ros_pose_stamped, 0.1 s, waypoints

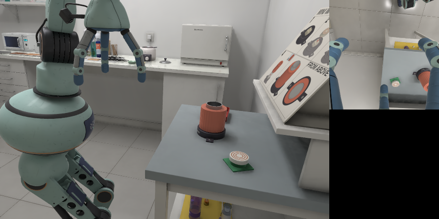R 188 -365 245, -1 0 -100, 71 70 -1, 131, tips 0 -74 148, 63 36 149, -63 36 149. Base. Camera 252 -881 356, 11 93 -36, 99 -11 3
pose: {position: {x: 0.1876, y: -0.3649, z: 0.2447}, orientation: {x: -0.386, y: -0.923, z: 0.002, w: 0.003}}
gripper: {position: 0.1306}
thumb: {thumb_x: 0.0000, thumb_y: -0.0744, thumb_z: 0.1478}
index: {index_x: 0.0631, index_y: 0.0363, index_z: 0.1486}
middle: {middle_x: -0.0630, middle_y: 0.0363, middle_z: 0.1487}
base: {forward: 0.0000, left: 0.0000, turn_left: 0.000}

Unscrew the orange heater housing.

pose: {position: {x: 0.2566, y: -0.3275, z: 0.2269}, orientation: {x: -0.650, y: -0.760, z: 0.003, w: -0.002}}
gripper: {position: 0.1094}
thumb: {thumb_x: 0.0000, thumb_y: -0.0609, thumb_z: 0.1503}
index: {index_x: 0.0452, index_y: 0.0263, index_z: 0.1512}
middle: {middle_x: -0.0461, middle_y: 0.0264, middle_z: 0.1512}
base: {forward: 0.0004, left: -0.0005, turn_left: 0.000}
